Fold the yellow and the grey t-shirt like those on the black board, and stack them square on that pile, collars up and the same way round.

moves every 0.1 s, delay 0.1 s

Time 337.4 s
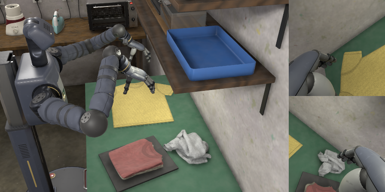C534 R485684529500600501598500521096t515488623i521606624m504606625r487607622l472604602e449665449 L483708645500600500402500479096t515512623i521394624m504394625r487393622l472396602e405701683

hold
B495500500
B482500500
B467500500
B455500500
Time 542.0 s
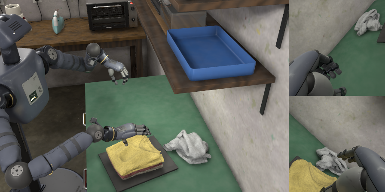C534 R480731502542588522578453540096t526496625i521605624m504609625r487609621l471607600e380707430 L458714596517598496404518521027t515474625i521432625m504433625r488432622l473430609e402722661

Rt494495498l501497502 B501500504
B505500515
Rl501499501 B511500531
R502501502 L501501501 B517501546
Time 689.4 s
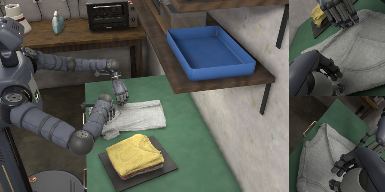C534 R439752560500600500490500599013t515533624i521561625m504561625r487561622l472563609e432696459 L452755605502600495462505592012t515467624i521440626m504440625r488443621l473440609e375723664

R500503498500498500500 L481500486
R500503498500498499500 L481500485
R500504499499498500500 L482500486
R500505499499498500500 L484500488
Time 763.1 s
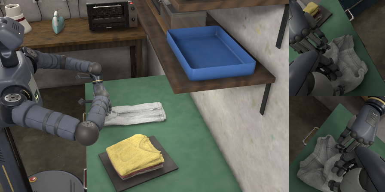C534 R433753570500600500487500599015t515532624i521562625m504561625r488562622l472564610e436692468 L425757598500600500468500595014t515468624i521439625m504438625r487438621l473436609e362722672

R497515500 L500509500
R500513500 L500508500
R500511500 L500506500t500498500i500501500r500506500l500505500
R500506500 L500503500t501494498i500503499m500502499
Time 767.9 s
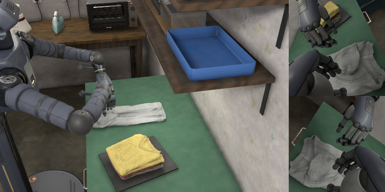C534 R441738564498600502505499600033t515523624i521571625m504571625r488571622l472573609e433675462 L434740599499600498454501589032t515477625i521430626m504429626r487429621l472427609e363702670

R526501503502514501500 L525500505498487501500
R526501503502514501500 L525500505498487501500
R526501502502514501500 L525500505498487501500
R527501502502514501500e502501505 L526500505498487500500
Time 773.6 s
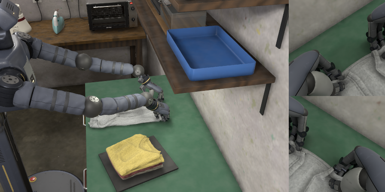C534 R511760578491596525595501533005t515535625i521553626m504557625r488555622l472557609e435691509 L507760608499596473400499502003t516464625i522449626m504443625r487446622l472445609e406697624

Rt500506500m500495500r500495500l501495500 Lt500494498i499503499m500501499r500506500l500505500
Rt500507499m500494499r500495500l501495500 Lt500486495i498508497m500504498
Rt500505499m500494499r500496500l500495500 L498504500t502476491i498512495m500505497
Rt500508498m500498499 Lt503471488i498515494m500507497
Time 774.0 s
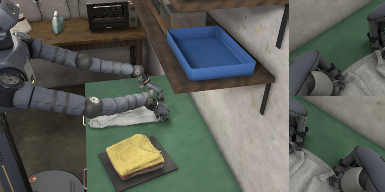C534 R511760578491596525595501533001t515537626i522552626m504554626r488549622l473552609e435691508 L507760608499596473400499502001t515463626i521449626m504444625r487452622l472450609e405698625

Rt501517495i499491497m500496498l500498500
Rt502526490i498487495m500494496 L499502501
R499500499t502528488i498485493m500492496 L498500501
R498497499 L498498501
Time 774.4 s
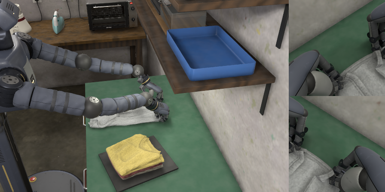C534 R511760578490596525594501533000t515539625i521552626m504553625r488547622l472549609e435691508 L506760608499596473400499502000t512461625i517448626m504446625r487453622l472451609e405698625

R498493499t503526489 L498494501
R497490499500500499500i496485494 L497490500501500499500
R496489499500500498500 L496489499t505473489e492502515
R496489499500500498500 L495489499500500498500e494503515
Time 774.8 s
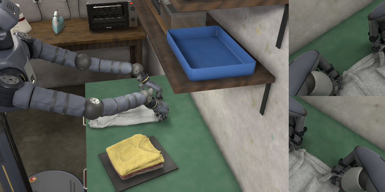C534 R510757578491597524595500533000t513541624i520552626m503553625r488547622l472549609e436690504 L505757608499597474400500502000t512461625i517448626m504446625r487453622l472451609e403700629

R496489499 L495489499
R494490500500500499500 L495490499500500499500
R493490499500500498500 L494490499500500498500
R493490499501500498500 L493491499500500498500
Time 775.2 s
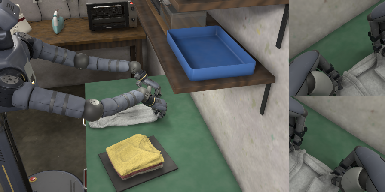C534 R508752578494597525595498532000t511541624i518552626m503553625r488547622l472549609e437688499 L503752608502597474400502502000t512461625i517448626m504446625r487453622l472451609e400701634

R493491499501500498500 L493492499500500498500
R494493499e502494491 L494493499
R496496499500500499500 L495495499500500499500
R497497500 L497497500
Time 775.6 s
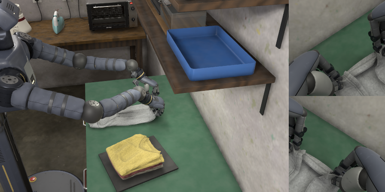C534 R505749577496597525594495532000t511541624i518552626m503553625r488547622l472549609e438686494 L501749607504597475400505502000t512461625i517448626m504446625r487453622l472451609e397704638

R498498499 L498498500
hold
hold
hold
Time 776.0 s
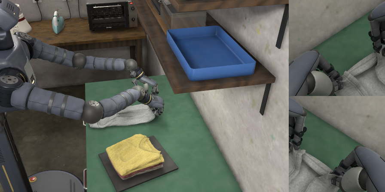C534 R505748577497597526595495532000t511541624i518552626m503553625r488547622l472549609e438685492 L500748607505597475400505502000t512461625i517448626m504446625r487453622l472451609e396704640

R496496500500500499500 L496497499500500499500
R492492499 L492492499
R487487498500500498500 L487487499500500498500
R483484497500500498500 L483484498
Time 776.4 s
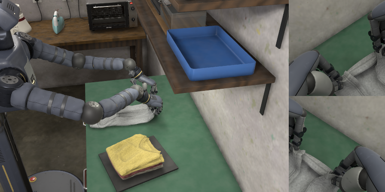C534 R503746577498597526594494532000t511541624i518552626m503553625r488547622l472549609e438685490 L498746607506597475400506502000t512461625i517448626m504446625r487453622l472451609e394705641

R481484497501500498500 L481485498501500498500
R481486497501500498500 L481485498501500497500
R481488497500500498500 L481487497500500498500
R480489497500500497500 L480489497500500498500
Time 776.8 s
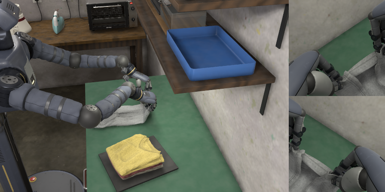C534 R495739575501596526594490532000t511541624i518552626m503553625r488547622l472549609e437683483 L490739606510597476401510502000t512461625i517448626m504446625r487453622l472451609e388707648

R479490497500500497500 L479490498500500498500
R479491497500500498500e497497486 L479491498500500497500
R478492497501499498500e498497489 L478492497500501497500
R478492497500499497500 L478492497500501498500
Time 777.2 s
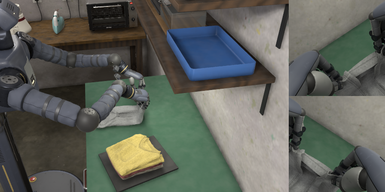C534 R486735574506596527594486532000t511541624i518552626m503553625r488547622l472549609e436683477 L481735605514596476401515501000t512461625i517448626m504446625r487453622l472451609e381709653

R477493497500500497500 L477493497500500498500
R477493497501500497500 L477493496501500497500
R477494497501500497500 L477495496501500497500
R477496497500500497500 L477496497500500497500
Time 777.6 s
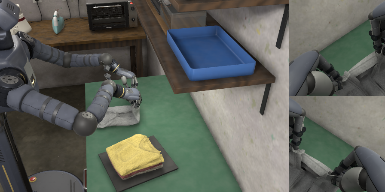C534 R476731572510596528593481532000t511541624i518552626m503553625r488547622l472549609e435684472 L471732603518596477402519502000t512461625i517448626m504446625r487453622l472451609e374711657

R476498497500500497500 L477497497500500497500e483501510
R477499497500500497500 L477499497500500497500
R477501497500500497500e497503495 L477502496501500497500
R477504497500500497500 L477503496501500497500
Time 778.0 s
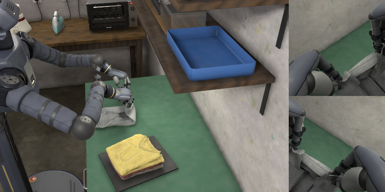C534 R466731571515595528592476532000t511541624i518551626m503553625r488547622l472549609e433686468 L461731602523595477403524502000t512461625i517448626m504446625r487453622l472451609e366712661

R477505496501500497500 L477505496500500497500
R477507496501500497500 L477507497500500497500
R477508497500500497500 L477508497501500497500
R477509497500500497500 L477509497501500497500
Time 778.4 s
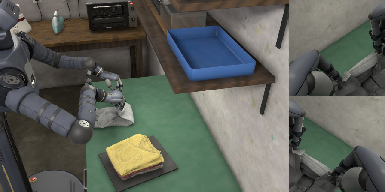C534 R456733569519594529591471531000t511541624i518551626m503553625r488547622l472549609e430690466 L451733600527594478404528502000t512461625i517448626m504446625r487453622l472451609e357715663

R478510497500499497500e495510499 L478510497500501497500
R479511497500500498500e496509499 L479510497500500498500
R480512497500500498500e494511500 L480511497500500498500
R481512498501500498500e493513500 L481513497501500498500
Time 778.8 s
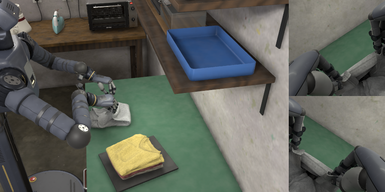C534 R446738568523593529589468531000t511541625i518551626m503553625r488547622l472549609e428695466 L441737598531593479405532502000t512461625i517448626m504446625r487453622l472451609e347717664

R482514498500500498500e493513500 L482515497501500498500
R482516498500500498500e493513501 L482516497
R483517497 L483516498500500499500
R483516498 L484517498
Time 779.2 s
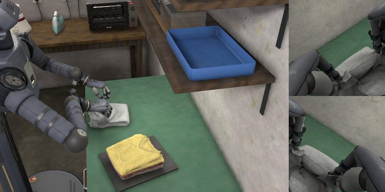C534 R438744567526592530588465531000t511541625i518551626m503553625r488547622l472549609e425700466 L433744597534592480406535502000t512461625i517448626m504446625r487453622l472451609e337718664

R485515498 L486515498
R488513498 L488513498
R492511499 L491510499
R494507499 L494507499
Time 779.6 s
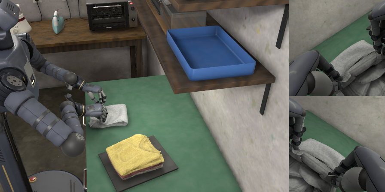C534 R432750566526592530588465531000t511541625i518551626m503553625r488547622l472549609e421706466 L428750596534592480406535503000t512461625i517448626m504446625r487453622l472451609e330720662

L497504500
R499501500
L500500500
R500500500
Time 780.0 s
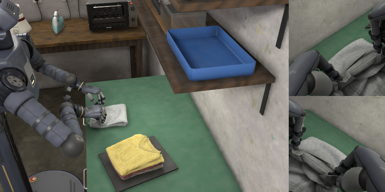C534 R431752566526592530588465531000t511541625i518551626m503553625r488547622l472549609e420707466 L426752596534592480406535503000t512461625i517448626m504446625r487453622l472451609e328720662

hold
R499500499 L499500499
R497500499500500501500 L497501499500500501500
R495501499500500502500 L495501499499500502500
R495502499500500502500 L495501499499500502500
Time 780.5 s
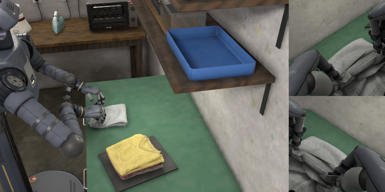C534 R430752565525592530589466531000t511541625i518551626m503553625r488547622l472549609e420707466 L426752596533592480406534502000t512461625i517448626m504446625r487453622l472451609e328720662

R495502499500500502500e502498501 L495501499500500502500
R495501499499500502500e502498501 L495502499500500503500
R497501499499500502500e501500500 L496501500
L498500500
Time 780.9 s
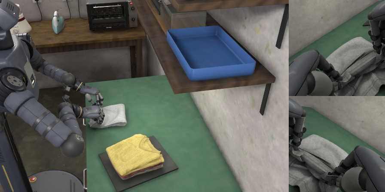C534 R428753565522593529590469532000t511541625i518551626m503553625r488547622l472549609e420707466 L423753595530593479405531502000t512461625i517448626m504446625r487453622l472451609e327719662

hold
R500499500
hold
Rt506523490i502486494m501494497l500501500 Lt505475490m501504498r500499500
R500500500500500502500t505512495i502495498m501500498r499506500l498506501 L500500500500500502500t504486494i503507497m500499499r500494500l499494501
R500500500500499504500t504496499i502508501m501508500r499516502l499514501 L500500500500501504500t503502498i503493500m500492500r499484502l499489501
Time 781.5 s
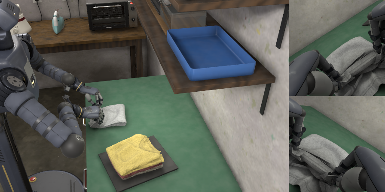C534 R428753565522593529590469532000t512541625i519551626m503553625r488547622l472549609e421707466 L423753595530593479405531502000t512461625i517448626m504446625r487453622l472451609e327719663

R500500500499499505500t502488500i500513500m501511500r500516500l500516500 L501500500499501505500t502509499i502492499m500490501r500484500l500485500
R500500500499499505500t502487501i500511499m500510501 L501500500499501506500t502511500i502486499m500491501l501490500
R499500500499499506500i500508499r501505499l501506499 L499500500499501506500l501494499e511495505
R499500500499500506500t500497500i500503499m500502500 L498500500499501506500t500503500i501494500m500499500l501496499
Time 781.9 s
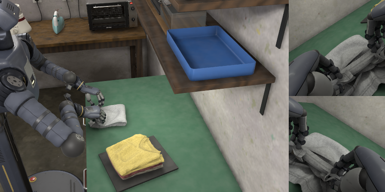C534 R428753565515595528591476533016t515532624i521562626m504563625r487563622l472565609e421706466 L423753595522595478403524503015t515468624i520441625m504436625r487436622l472437610e331718664

R499500500499499506500i500501500 L498500500499501506500i500499500
R497500500499499506500 L498500500500501506500l500498500
R496500499499498506500 L496500499500502506500
R493501499499498507500 L493501499499502507500
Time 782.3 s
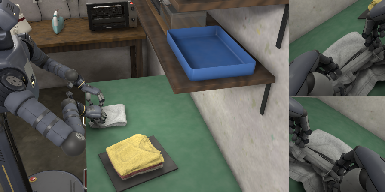C534 R427753565506596527593485534021t515529624i521565625m504565625r488565622l472567609e422704465 L422753595513596476401515504021t515471624i521435625m504435625r487435622l473433609e335717666

R492501499499498506500 L492501499499502506500
R491500499499497505500 L491500499500503505500
R491500499499497505500e503494499 L491501499500503505500
R490501498499498505500 L490501498499502505500
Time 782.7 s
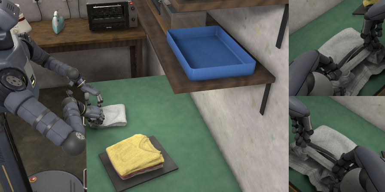C534 R423753564496597525592494538021t515529624i521565625m504565625r488566622l472567609e423703464 L418753595504597475400506508021t515471624i521435625m504435625r487435622l472432609e336715668

R489502498499498505500 L489501498499502505500
R488502498499498504500 L488501498499502504500
R488501498500498503500 L489501498500501503500
R490500498500499502500 L491500499500501503500
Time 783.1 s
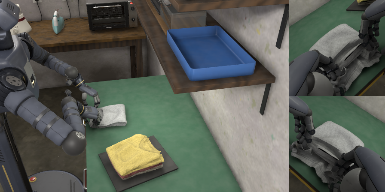C534 R418754563489597523591501541021t515529624i521565625m504565625r488566622l472567609e423702464 L413754594496596474401499511021t515471624i521435625m504435625r487435622l472433609e336713669

R494496499 L494496499
R497493500500500501500 L497492499
R499490500 L499490500
R501489500 L500490500
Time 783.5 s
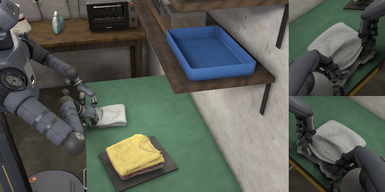C534 R415752563486596523591503542021t515529624i521565625m504565625r488566622l472567609e423702463 L410752593494596474401497512021t515471624i521435625m504435625r487435622l472433609e336712670

R502490500500500499500 L501490500500500499500
R502490500e505493502 L503490500
R504490500500500499500 L504490501500500499500
R505491501500501499500 L505490501500499499500
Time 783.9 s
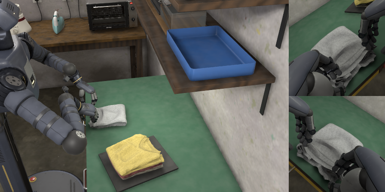C534 R415748563487596523591502542021t515529624i521565625m504565625r488566622l472567609e424700464 L411748593494596474401497512021t515471624i521435625m504435625r487435622l472433609e337711670

R506491501500501498500 L506491501500499498500
R507490502500501498500 L507491501500499498500
R508491502500501498500 L509491501500499498500
R509492502500501498500 L510492502501499498500
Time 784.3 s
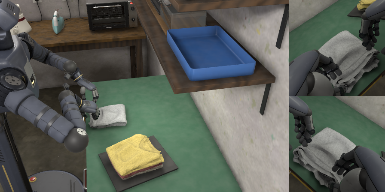C534 R418744563489597524591500541021t515529624i521565625m504565625r488566622l472567609e426698464 L413744594497596474401500510021t515471624i521435625m504435625r487435622l472433609e339711670

R510493501500501498500 L509493502501499498500
R509494501501501498500 L508494501500499498500
R507496501 L506496501
R504497501 L504498501500500499500
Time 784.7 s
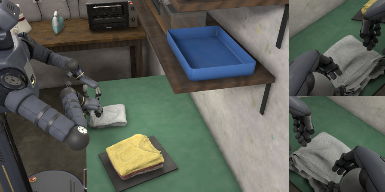C534 R422741564493597524592497539021t515529624i521565625m504565625r488566622l472567609e427696465 L418741595500597474400503509021t515471624i521435625m504435625r487435622l472433609e341711670

L502499500
hold
hold
hold
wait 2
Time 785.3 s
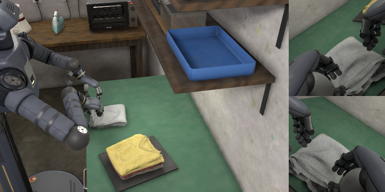C534 R423740564493597525592497539021t515529624i521565625m504565625r488566622l472567609e427696465 L419740595501597474400504509021t515471624i521435625m504435625r487435622l472433609e342711670

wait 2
R504501501500501499500t500493500i500507500m500507500r500507500l500507500 L505500501500499500500t500508500i500493500m500492500r500492500l500493500
R510500502t500492500i500508500m500508500r500508500l500509500 L511500501i500492500r500491500l500492500
R516500503500501500500t500493500e504493501 L517500502500498500500m500493500
R521500503500502501500 L520500503500498501500
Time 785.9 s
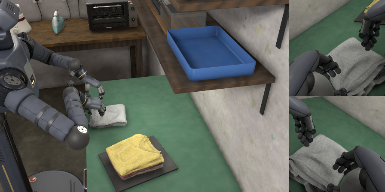C534 R426740565494597525592496538034t515523624i521572625m504572625r488572622l472574609e427696465 L422740595501597474400504508034t515478624i521428625m504429625r487428622l472426609e344712669

R522500503500502501500 L522500502500498501500
R521500503500502501500 L522500502e516500495
R521500503 L520500502500498500500
R520500504500501500500 L520500503
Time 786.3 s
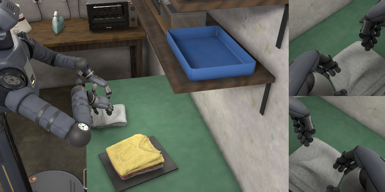C534 R436740566493597525594498535037t515521624i521573625m504573625r488574622l472576609e429693465 L431740596501597475400502505037t515479624i521427625m504427625r487426622l472425609e350713667

R519501504500502500500 L519501502500499501500
R519501503 L519501503500499501500
R519501503500501501500 L519501502
R519501503e504494504 L519501502500499500500
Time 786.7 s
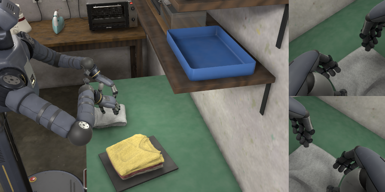C534 R444741568493597525594498534037t515521624i521573625m504573625r488574622l472576609e430692467 L440741598500597474400501503037t515479624i521427625m504427625r487426622l472425609e356714664

R518501502500501501500 L518501502500499501500
R518501502 L518502503500499501500
R519504503500501501500 L519504503500499501500
R519506504500500502500 L519506503499499502500
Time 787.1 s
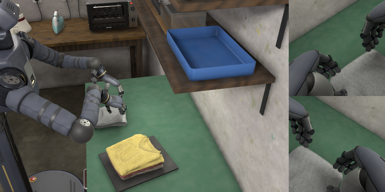C534 R453741570492597525595500533037t515521624i521573625m504573625r488574622l472576609e431690468 L448742599499597474400500502037t515479624i521427625m504427625r487426622l472425609e362714662

R519510503499500503500 L519509503499500502500
R518513502499500503500 L518512502500500502500
R513514502500500502500 L513515502500500502500
R508515501 L508516501
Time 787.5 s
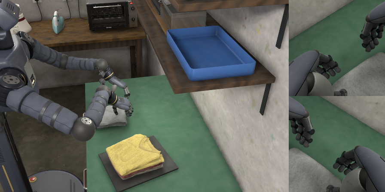C534 R460746571487596524594504533037t515521624i521573625m504573625r488574622l472576609e432690471 L456746600496596473400496502037t515479624i521427625m504427625r487426622l472425609e367714658

R504517500e499505503 L504517501
R501518500500500500500e499505503 L501518500500500500500
R500518500 L500518500
R500517500 L500516500
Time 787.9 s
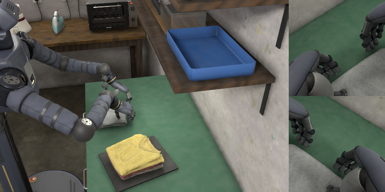C534 R462754571487596524594505533037t515521624i521573625m504573625r488574622l472576609e432692472 L458754600495596473400495502037t515479624i521427625m504427625r487426622l472425609e368716656

R500513500 L500513500
R500509500 L500509500
hold
L500501500
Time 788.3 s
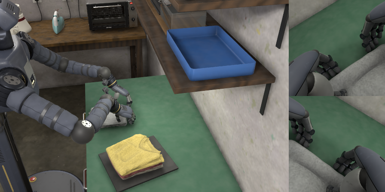C534 R462759571487596524594505533037t515521624i521573625m504573625r488574622l472576609e430695473 L458759600495596473400495502037t515479624i521427625m504427625r487426622l472425609e367718655

R500501500
Lt500501501
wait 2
Rt500505500i500495500m500495500r500494499l500494500 Lt500495500i500504500m500505500r500506500l500505500
Lt500494500
R499500500t500505500i500495500m500495500r500494500l500494500 L499500500t500494500i500504500m500505500r500506500l500505500
